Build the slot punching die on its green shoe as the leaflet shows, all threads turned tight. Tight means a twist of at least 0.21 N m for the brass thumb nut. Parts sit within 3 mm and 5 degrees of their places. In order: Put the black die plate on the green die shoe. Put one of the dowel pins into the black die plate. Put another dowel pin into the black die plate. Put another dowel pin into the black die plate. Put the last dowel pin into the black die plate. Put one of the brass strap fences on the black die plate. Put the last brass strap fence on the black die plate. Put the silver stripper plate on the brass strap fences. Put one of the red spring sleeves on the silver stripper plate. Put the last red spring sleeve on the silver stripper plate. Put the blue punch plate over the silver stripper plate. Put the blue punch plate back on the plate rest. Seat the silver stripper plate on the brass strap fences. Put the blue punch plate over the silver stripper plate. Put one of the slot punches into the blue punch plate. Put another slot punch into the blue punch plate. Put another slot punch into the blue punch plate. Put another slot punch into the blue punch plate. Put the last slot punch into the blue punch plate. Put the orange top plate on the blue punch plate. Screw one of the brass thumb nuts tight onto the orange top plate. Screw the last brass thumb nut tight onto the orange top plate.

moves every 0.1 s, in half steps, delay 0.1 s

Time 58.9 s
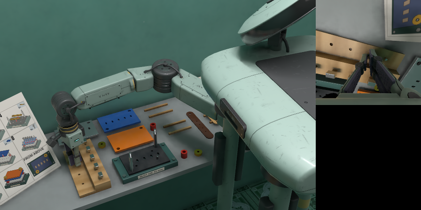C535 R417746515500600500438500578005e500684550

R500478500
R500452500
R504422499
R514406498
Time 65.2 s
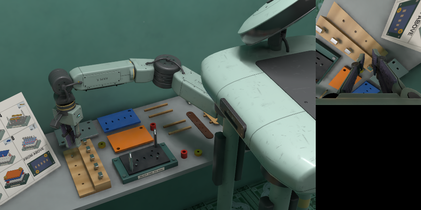C535 R413734523501600499408501540020e499682549

R477556506
R490532503
hold
hold
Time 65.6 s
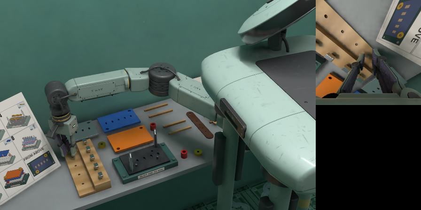C535 R410741524500600500407500538020e497685548

hold
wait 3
R500510500
R500520500
R501524502
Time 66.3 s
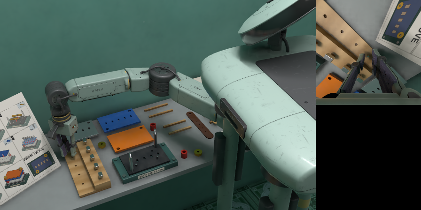C535 R410743524500600500407500538020e497686548

R500520500
R500512500
hold
hold
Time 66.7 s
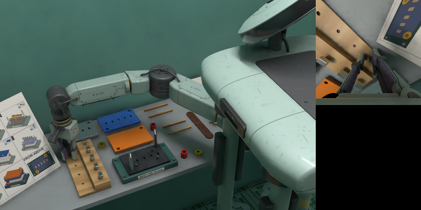C535 R410746524500600500407500538020e497688548

R502500499500500500480
hold
hold
hold
